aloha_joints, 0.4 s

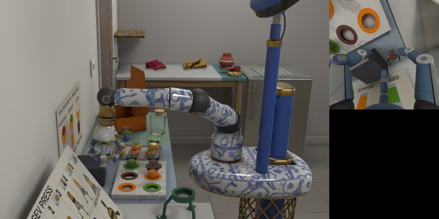R joints -61 60 -76 65 57 87 -31, 578 268 135, 8 0 -100, 86 50 6, 68, tips 0 -42 146, 36 21 147, -36 21 147. Torso joints 574. Base. Camera 418 1578 747, -5 -95 -30, -100 4 1
[-1.060, 1.052, -1.324, 1.129, 0.998, 1.515, -0.533, 0.48, 0.000, -0.042, 0.146, 0.036, 0.021, 0.147, -0.036, 0.021, 0.147, 0.574, 0.000, 0.000, 0.000]

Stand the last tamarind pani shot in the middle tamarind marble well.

[-0.798, 1.195, -1.229, 0.718, 1.063, 1.548, -0.387, 0.48, 0.000, -0.041, 0.146, 0.036, 0.021, 0.147, -0.037, 0.021, 0.147, 0.573, 0.000, 0.000, 0.000]
